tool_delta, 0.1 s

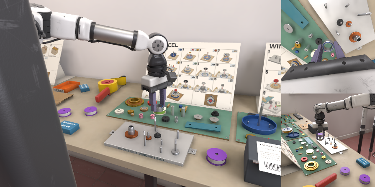R 47 324 662, 1 100 1, -75 1 -66, 37. Base. Camera 411, -2 38 92, 100 5 0

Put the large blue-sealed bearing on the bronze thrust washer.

R490557496499500510463 B500500500
